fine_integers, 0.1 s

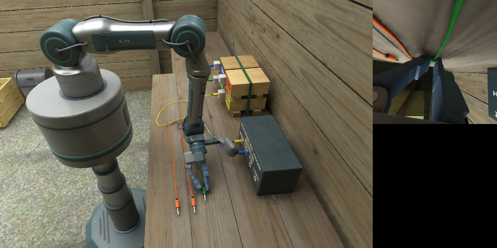R 395 -361 19, -9 -83 -56, 97 -19 14, 11. Camera 191 -873 810, 20 74 -65, 95 -30 -4
39507,-36079,1921,18227,13887,-8405,1116

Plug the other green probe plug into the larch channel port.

39512,-36107,2120,18231,13898,-8359,0
